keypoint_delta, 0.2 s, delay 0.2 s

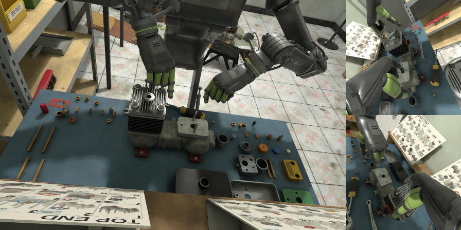R 41 425 493, 7 100 3, 56 -2 -83, 67, tips 15 -12 123, 15 98 126, 6 43 74, -10 40 66, -21 39 59. L 233 480 518, 0 100 1, 95 0 30, 39, tips 15 -10 124, 15 -84 125, 7 -43 74, -10 -40 66, -21 -39 60. Base. Camera 662, 13 74 66, 98 -18 0

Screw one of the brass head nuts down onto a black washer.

R425474513505499474483500519t500517501i500481500m500500499r500500500l500500500 L500500500t500501501i500500500m500500499r500500499l500500500 B500500500
